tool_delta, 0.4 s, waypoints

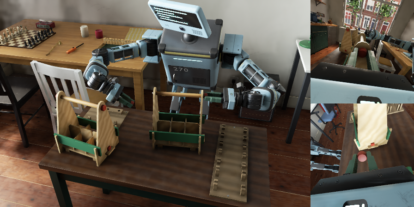R -147 840 1254, 81 57 -15, -18 0 -98, 27. L 222 730 1135, -99 -4 15, 15 0 99, 27. Base. Camera 1010, -1 56 83, 100 2 0

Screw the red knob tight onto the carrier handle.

R607541512502552500473 L500500500500500500474 B500500500
